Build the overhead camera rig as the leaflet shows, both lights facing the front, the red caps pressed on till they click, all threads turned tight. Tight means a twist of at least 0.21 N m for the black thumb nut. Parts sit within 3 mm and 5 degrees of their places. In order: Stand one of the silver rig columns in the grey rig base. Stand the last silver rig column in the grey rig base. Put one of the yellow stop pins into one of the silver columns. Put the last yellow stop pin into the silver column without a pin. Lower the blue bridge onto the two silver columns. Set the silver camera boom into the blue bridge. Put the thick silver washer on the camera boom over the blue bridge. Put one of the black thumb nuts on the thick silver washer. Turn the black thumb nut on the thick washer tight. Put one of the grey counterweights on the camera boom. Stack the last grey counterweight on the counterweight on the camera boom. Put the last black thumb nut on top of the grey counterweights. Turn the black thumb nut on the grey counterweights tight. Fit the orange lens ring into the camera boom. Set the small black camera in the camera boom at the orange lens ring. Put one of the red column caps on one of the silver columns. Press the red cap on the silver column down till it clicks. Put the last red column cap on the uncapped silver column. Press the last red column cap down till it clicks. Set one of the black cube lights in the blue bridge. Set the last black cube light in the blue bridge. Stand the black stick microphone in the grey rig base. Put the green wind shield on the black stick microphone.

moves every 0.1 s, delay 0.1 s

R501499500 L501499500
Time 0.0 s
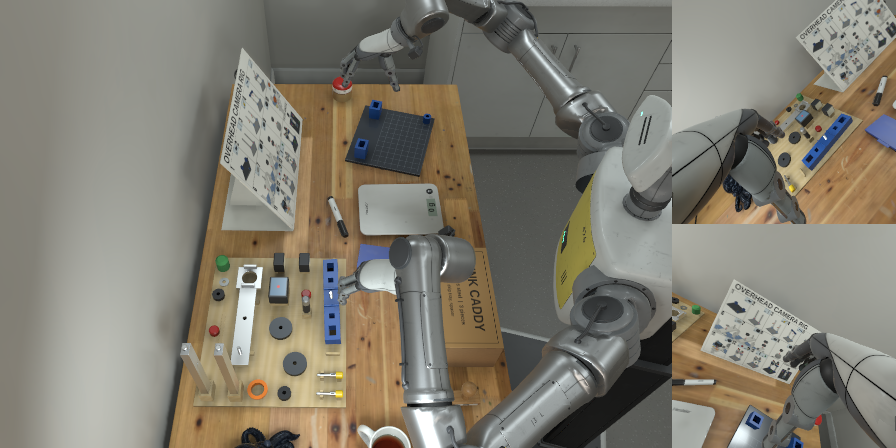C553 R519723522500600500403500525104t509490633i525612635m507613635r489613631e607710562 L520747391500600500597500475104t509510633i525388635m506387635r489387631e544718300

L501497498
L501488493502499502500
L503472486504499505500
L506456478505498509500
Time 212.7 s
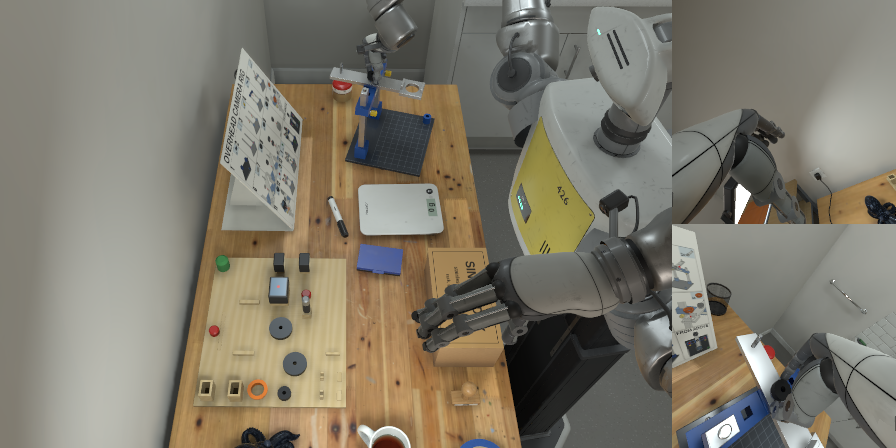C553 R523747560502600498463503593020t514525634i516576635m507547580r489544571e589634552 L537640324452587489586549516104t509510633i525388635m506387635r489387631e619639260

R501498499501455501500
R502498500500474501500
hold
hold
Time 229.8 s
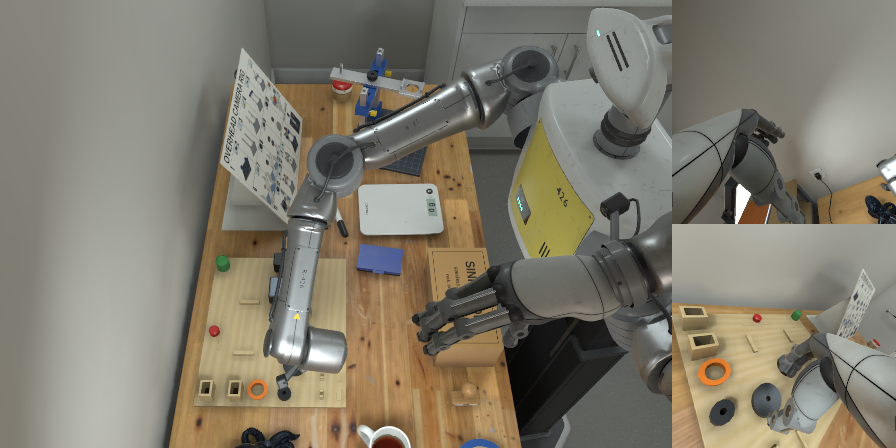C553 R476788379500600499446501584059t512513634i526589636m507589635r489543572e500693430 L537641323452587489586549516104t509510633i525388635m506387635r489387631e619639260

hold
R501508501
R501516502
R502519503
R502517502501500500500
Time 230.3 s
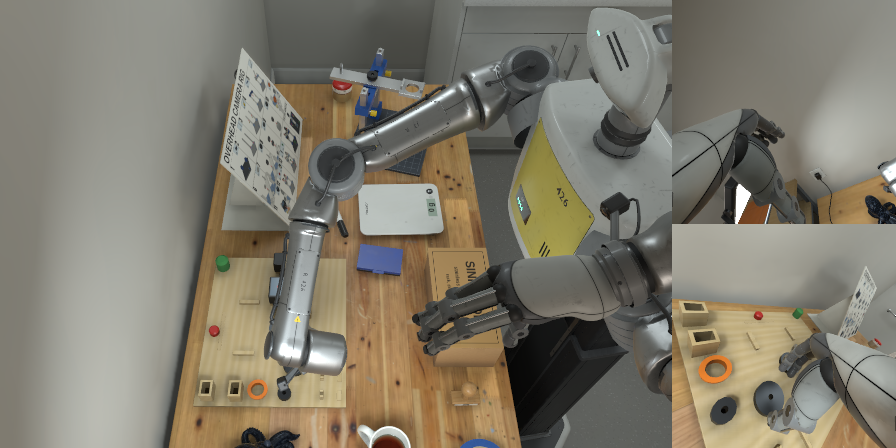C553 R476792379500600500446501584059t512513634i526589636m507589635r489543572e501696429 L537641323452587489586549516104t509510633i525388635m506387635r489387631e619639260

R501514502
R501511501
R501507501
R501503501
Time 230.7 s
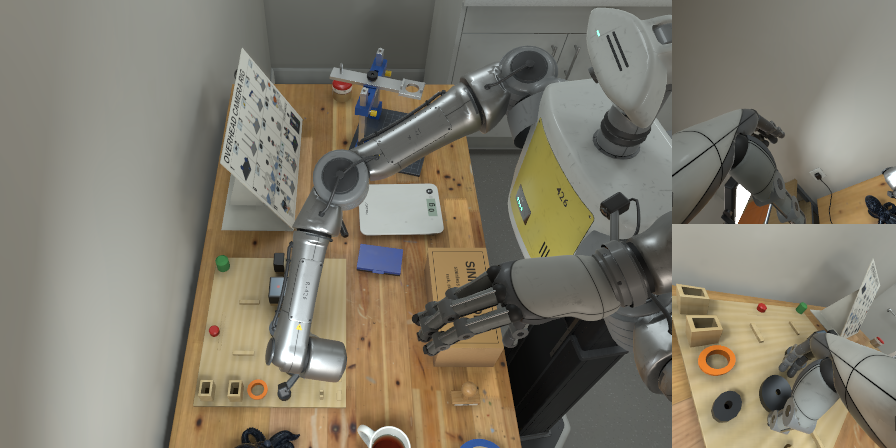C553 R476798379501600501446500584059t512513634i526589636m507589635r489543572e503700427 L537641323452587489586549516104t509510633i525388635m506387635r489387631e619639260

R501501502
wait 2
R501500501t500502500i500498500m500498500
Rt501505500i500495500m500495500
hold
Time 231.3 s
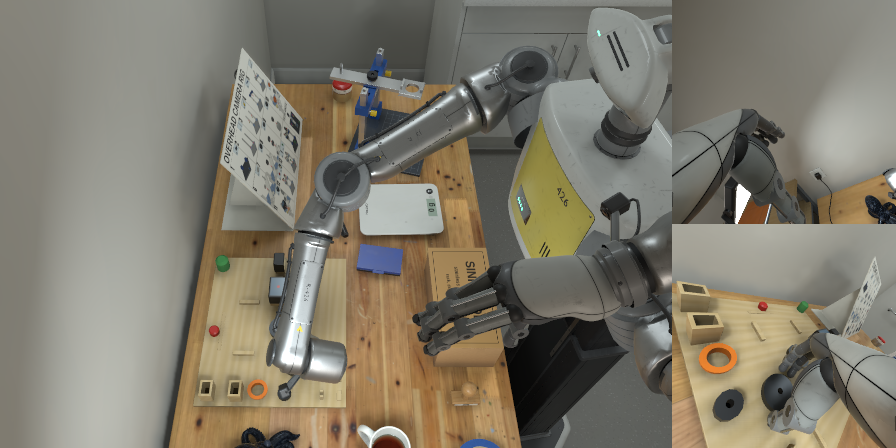C553 R476799379500600501446500584059t512513634i525588636m507588635r489543572e503701427 L537641323452587489586549516104t509510633i525388635m506387635r489387631e619639260

Rm500495500
Rt500500499i500495500m500495500
Ri500495500m500495500
Ri500495500m500495500
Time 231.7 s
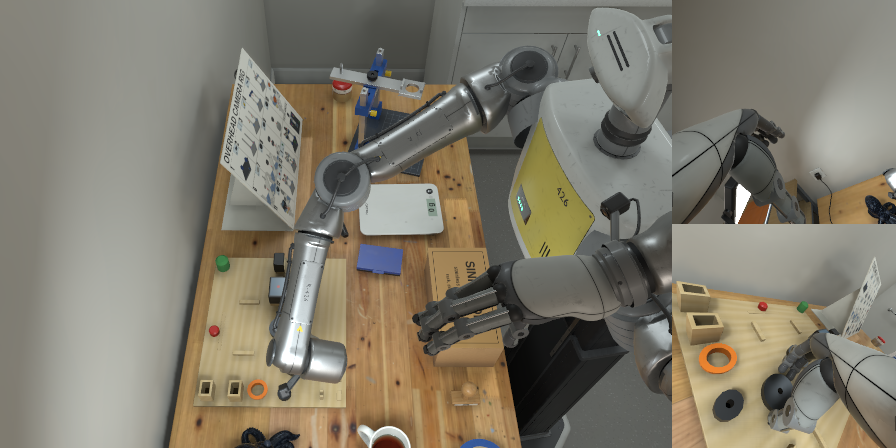C553 R476799379500600501446499584053t513514634i526586636m507581635r489543572e503701427 L537641323452587489586549516104t509510633i525388635m506387635r489387631e619639260

Rt500500501i500495499m500495500
Rt500501501i500495500m500495500
Ri500494500m500501500
Ri500496500
Ri500494500
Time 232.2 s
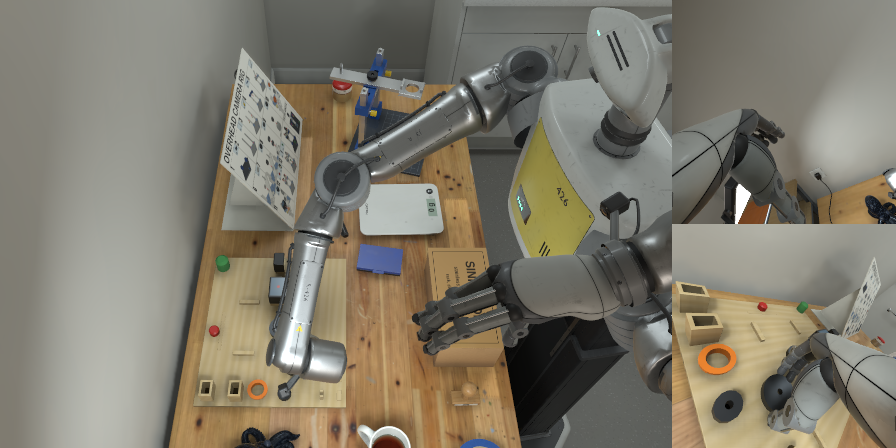C553 R476799379500600501446499584050t512513634i526580636m507578636r489543572e503701427 L537641323452587489586549516104t509510633i525388635m506387635r489387631e619639260

Rm500499500
Ri500494500m500499500
R501501501499500500500t501507499i499497499m500497499r500500499
Rt501513499i499495499m500495499r500500497
R502501500t501518498i499493498m500493498
Rt501516498r500500497
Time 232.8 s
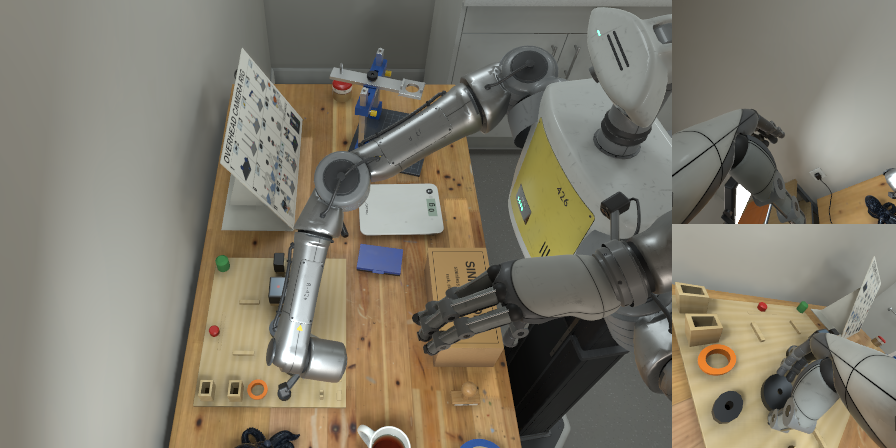C553 R476799379500600500446500584047t513515634i526579636m507578635r489543571e503701427 L537640323452587489586549516104t509510633i525388635m506387635r489387631e619639260

Rt501516498i499490498m500492498r500500497
Rt501515498r500500497
Rt501515498r500500497
R501498501t501515498r500501497
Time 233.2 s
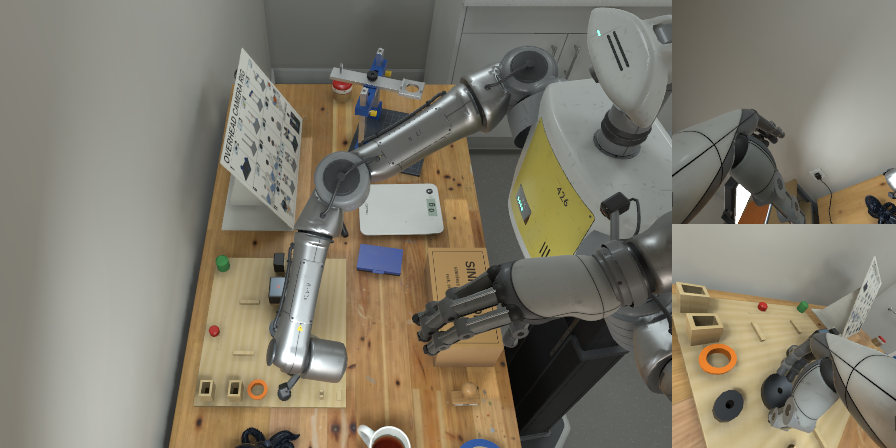C553 R476799379500600500446500584046t513516634i526578635m507578635r489543567e503701427 L537641323452587489586549516104t509510633i525388635m506387635r489387631e619639260

R501488501t501516498r500501497
R502475503t501516498r500501497
R503462513500502500500t501516498r500501497
R504455524500504500500t501516498
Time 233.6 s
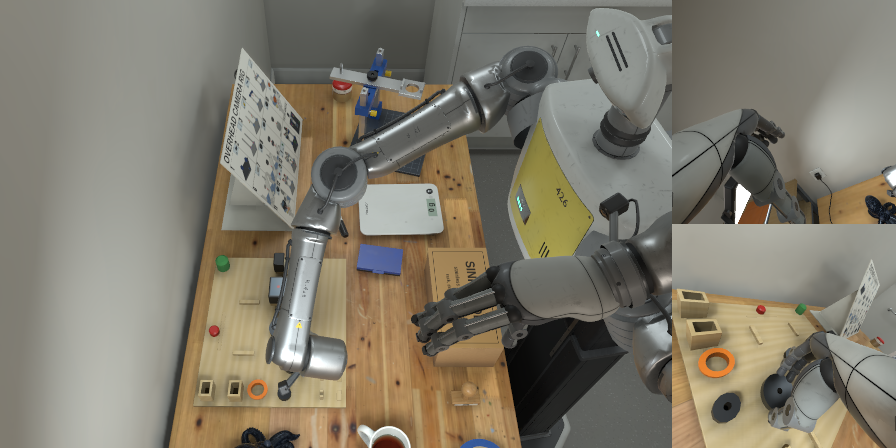C553 R476794379500600500446500584045t513516634i526578635m507577635r489544563e502697429 L537641323452587489586549516104t509510633i525388635m506387635r489387631e619639260

R505456535500504500500t501516498r500501498
R507462542500504499500t501516498r500502499
R507467547501505499500t500516498
R507470550501505499500t500516498
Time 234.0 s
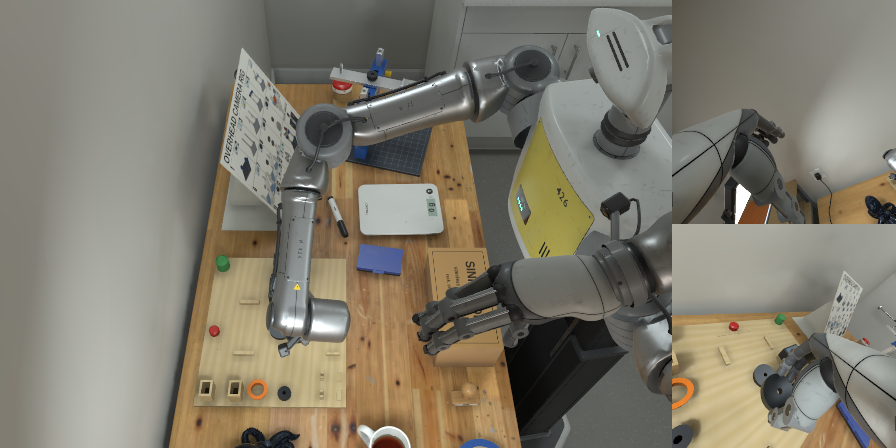C553 R478777392499600499451500587045t513516634i526578635m507577635r489546560e494683443 L537640323452587489586549516104t509510633i525388635m506387635r489387631e619639260

R508472551501504499500t500516498
R509474552501504499500t500516498
R509476553501505500500t500516498
R508477554501505500500t500516498
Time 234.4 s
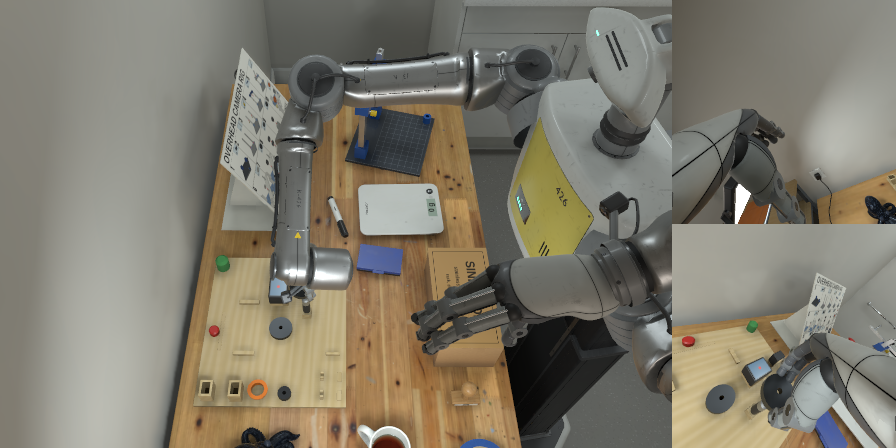C553 R481766413499600499456500590045t513516634i526578635m507577635r489547560e491673463 L537640323452587489586549516104t509510633i525388635m506387635r489387631e618639260

R508478554501505499500t500516498
R509479554501505499500t500516498
R509480555501504499500t500516498
R509481555501504500500t500516498
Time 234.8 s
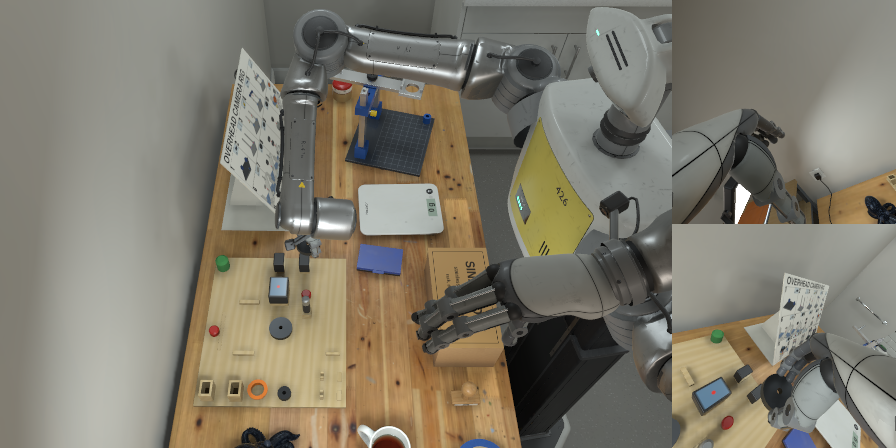C553 R484757435499600500462500593045t513516634i526578635m507577635r489547560e494664484 L537640323452587489586549516104t509510633i525388635m506387635r489387631e618640260

R509482556500505500500t500516498
R508483555500505500500t500516498
R509483555501504499500t500516498
R509483555501504499500t500516498
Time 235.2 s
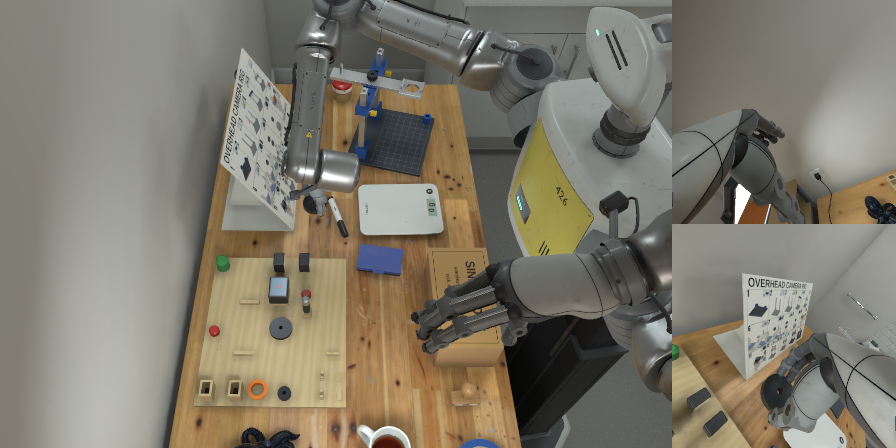C553 R487749458499600499468500595045t513516634i526578635m507577635r489547560e503656506 L537640323452587489586549516104t509510633i525388635m506387635r489387631e618640259

R509484555501504500500t500516498i499492499
R509485555501504500500t500516498
R509485554501505500500t500516498
R509485554500505500500t500516498
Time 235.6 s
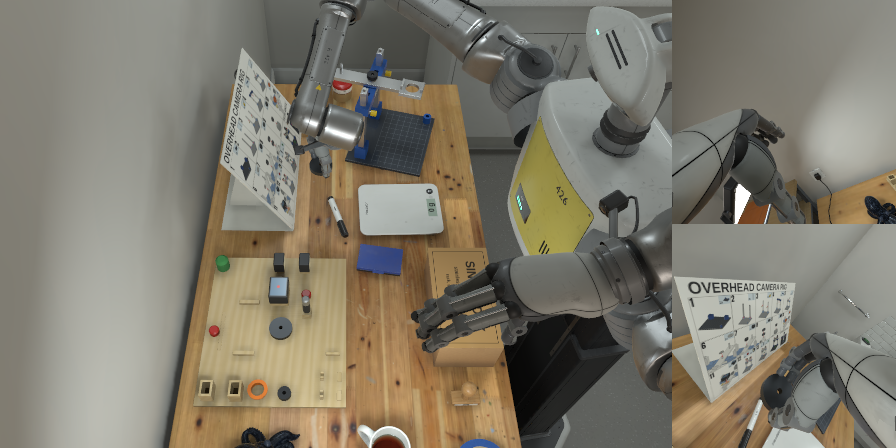C553 R490743481499600500473500596045t513516634i526578636m507577635r489547560e518650527 L537640324452587489586549516104t509510633i525388635m506387635r489387631e618640260

R509486554500504500500t500516498
R509487555501504501500t500516498
R509487554501504501500t500516498
R509488554501504500500t500516498
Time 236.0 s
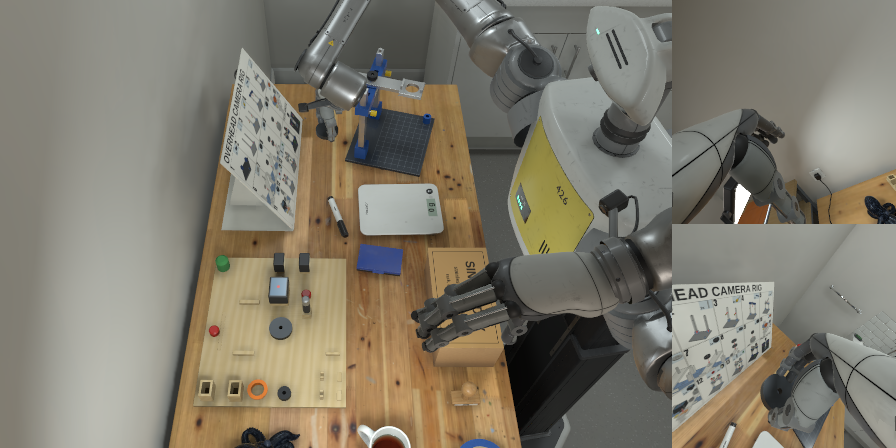C553 R494737505499600500479500598045t513516634i526578636m507577635r489547560e540646543 L537640324452587489586549516104t509510633i525388635m506387635r489387631e618640259

R509489554501504500500t500516498
R509489555500505501500t500516498
R509490555500505501500t500516498
R509491554501504500500t500516498
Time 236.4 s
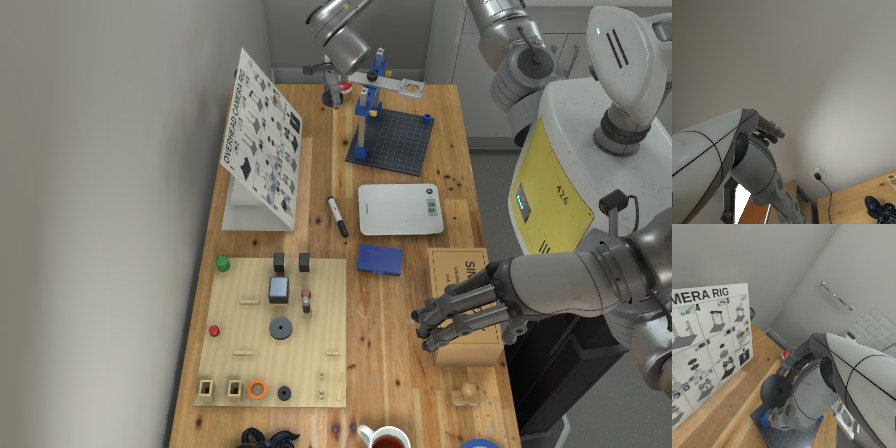C553 R497733528499600500486500599045t513516634i526578636m507577635r489547560e562645553 L537640324452587489586549516104t509510633i525388635m506387635r489387631e618640260

R509493554501504500500t499516498
R508496554501504501500t499516498
R508501554501504501500t499516498e525504504
R508505549501504501500t499516498
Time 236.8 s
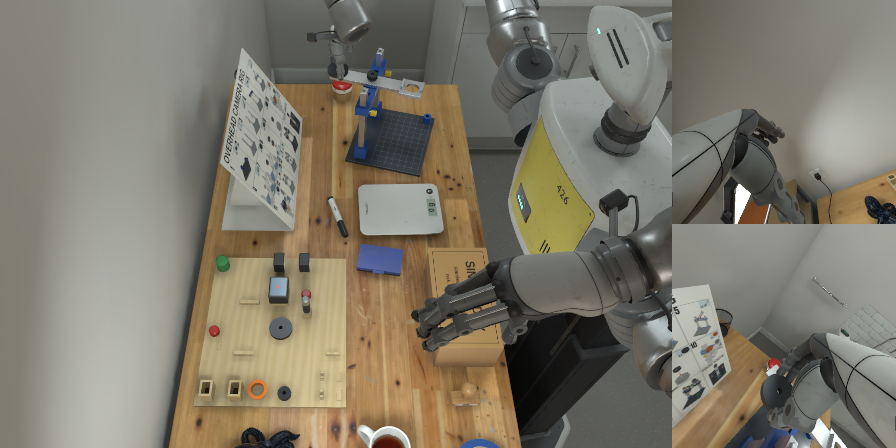C553 R500731552499600500492500600045t513516634i526578636m507577635r489547560e577645556 L537640324452587489586549516104t509510633i525388635m506387635r489387631e618640260

R506511533500503501500t499516498
R504515516t499516497
R501510503t499516497
R500503498t499516498
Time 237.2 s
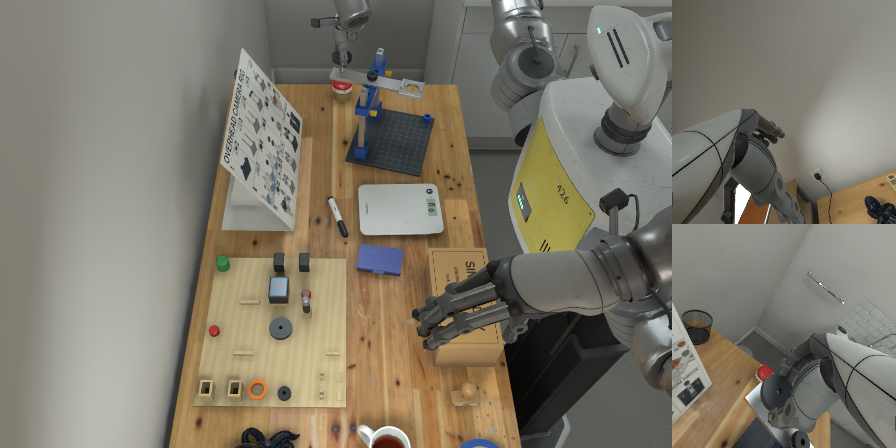C553 R502736567498600500496500600045t513516634i526578636m507577635r489547560e581647556 L537640324452587489586549516104t509510633i525388635m506387635r489387631e618640260

Rt499516498
Rt499516498
Rt499516498
Rt499516498
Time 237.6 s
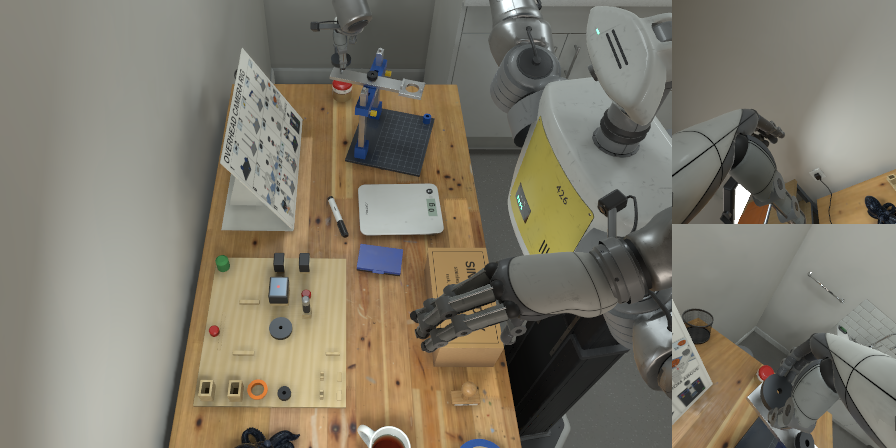C553 R502737567498600500496500600045t513516634i526578636m507577635r489547560e580647556 L537640324452587489586549516104t509510633i525388635m506387635r489387631e618639260

R502498499t499516498
R501498498t499516498
Rt499516498
Rt499516498
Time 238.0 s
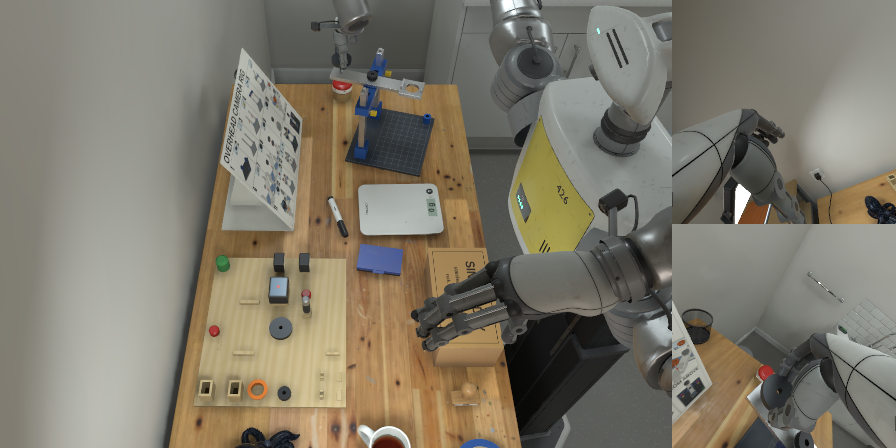C553 R502737567498600500496500600045t513516634i526578636m507577635r489547560e580646556 L537640324452587489586549516104t509510633i525388635m506387635r489387631e618639260

Rt499516498
R502498499t499516498
R502499499t499516498
R502501499t499516498
R501502499t499516498
R501502499t499516498
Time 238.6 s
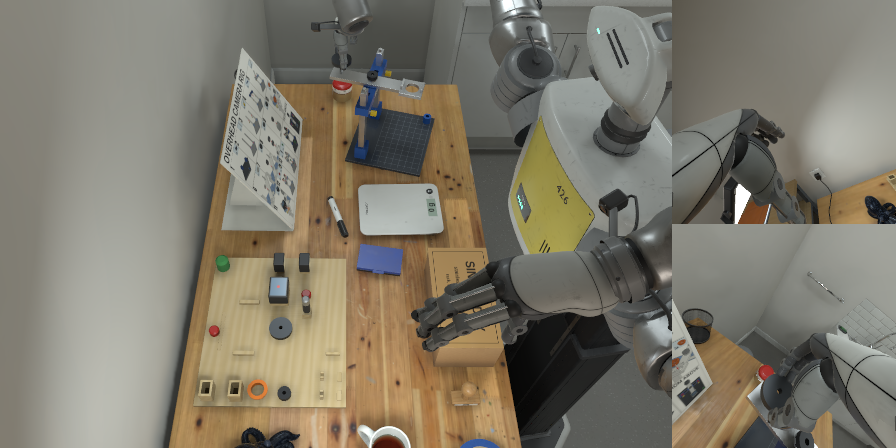C553 R502737567498600500496500600045t513516634i526578636m507577635r489547560e580646556 L537640324452587489586549516104t509510633i525388635m506387635r489387631e618639260

R501501499t499516497
R501501499t499516497
R501501499t499516498
R502501499t499516498
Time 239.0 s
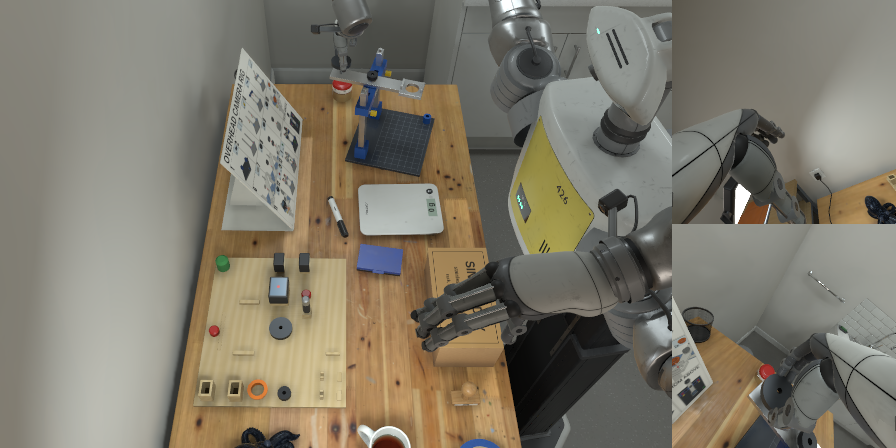C553 R502739567498600500496500600045t513516634i526578636m507577635r489547560e579647556 L537640324452587489586549516104t509510633i525388635m506387635r489387631e618639260

R502502499t499516498
R501503499t499516498
R501503499t498516498
R501503499t498516498
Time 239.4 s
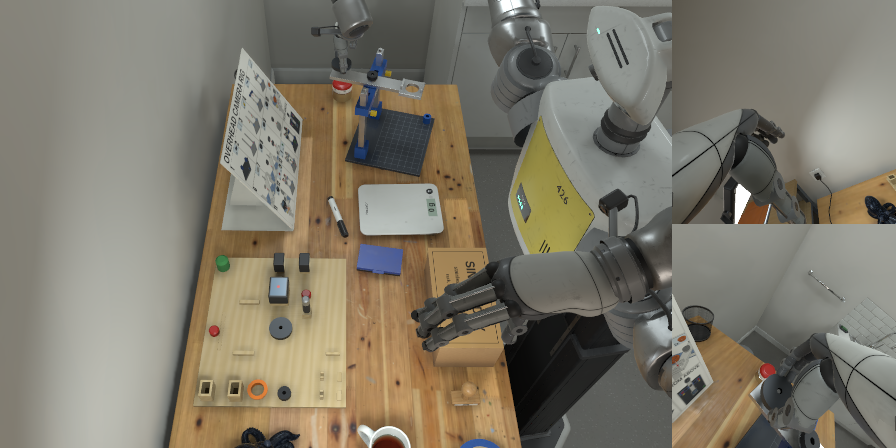C553 R502740567498600500496500600045t513516634i526578636m507577635r489547560e578647556 L537640324452587489586549516104t509510633i525388635m506387635r489387631e618639260

R502504499t498516498
R502504499t498516498
R502503499t498516497
R501503499t498516497
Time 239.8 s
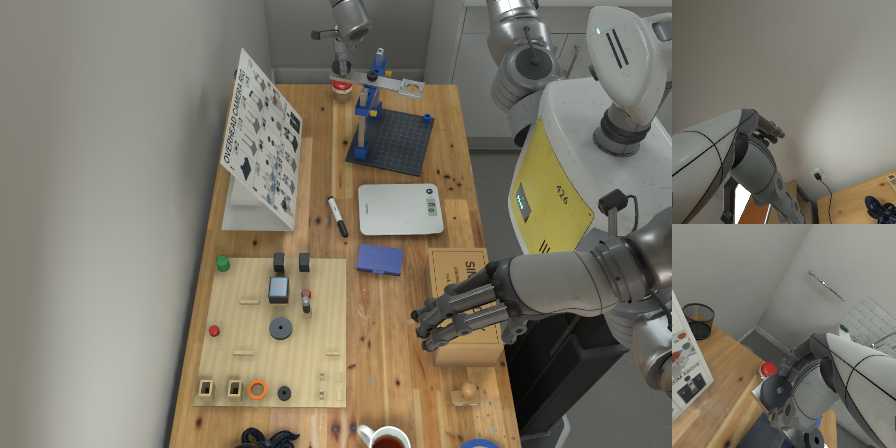C553 R502743567498600500496500600045t513516634i526578636m507577635r489547560e577647556 L537640324452587489586549516104t509510633i525388635m506387635r489387631e618639260

R501504500t498516497
R502504500t498516498
R502504499t498516498
R501504498t498516498
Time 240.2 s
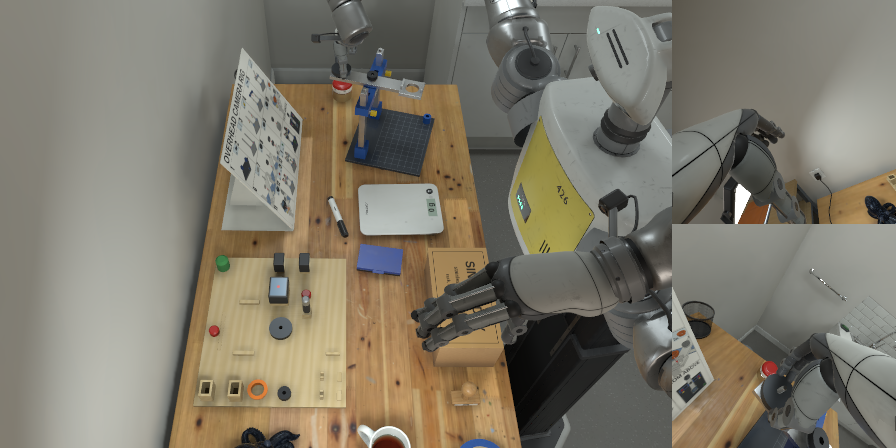C553 R502745567498600500496500600045t513516634i526578636m507577635r489547560e576647556 L537640324452587489586549516104t509510633i525388635m506387635r489387631e618639260

R501503499t498516498
R501503499t498516498
R502502499t498516498
R502501499t498516498
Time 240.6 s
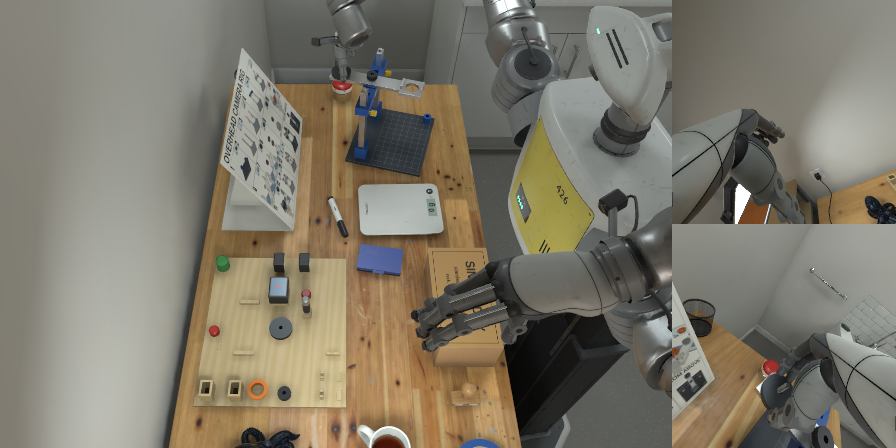C553 R502747567498600500496500600045t513516634i526578636m507577635r489547560e574647556 L537640324452587489586549516104t509510633i525388635m506387635r489387631e618639260

Rt498516498i499491498
Rt498515498
Rt498515498
R501498500t498516497
Rt498516497
R501499499t498516497i499492498
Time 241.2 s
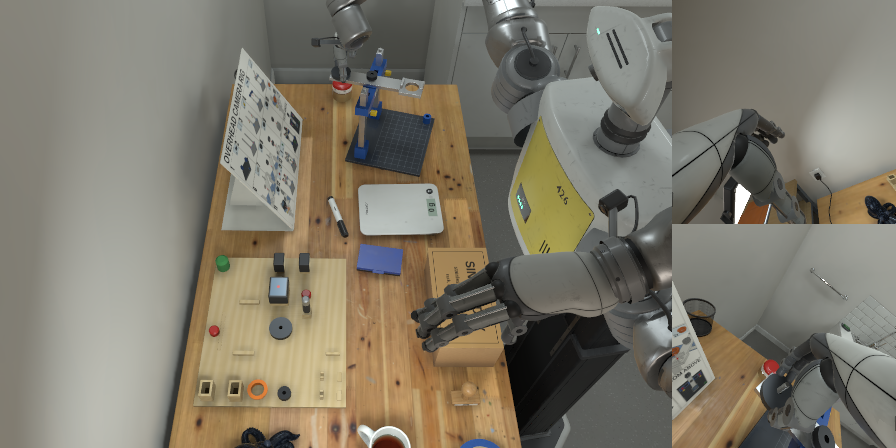C553 R502747567498600500496500600045t513516634i526577636m507577635r489547560e574647556 L537640324452587489586549516104t509510633i525388635m506387635r489387631e618639260

Rt498516497
Rt498516498
Rt498516498
Rt498513499i499493499m500495499
Rt499505500i500498500m500498500
Rt500500499i500501500m500501500
Rt500499500
Ri500501500m500501500
Rt500499500i500501500m500501500
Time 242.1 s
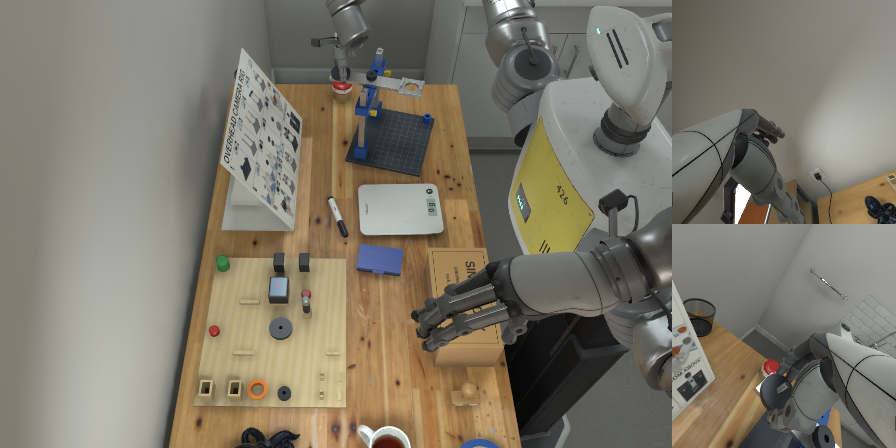C553 R502748567498600500496500600048t513515634i527579636m507578635r489547560e574647556 L537640324452587489586549516104t509510633i525388635m506387635r489387631e618639260

Rt500498500i500503500m500503500
Rt499495500i499508500m500508500r500499503
Rt499494500i499510500m500511500r500499505
Rt500497500r500499506
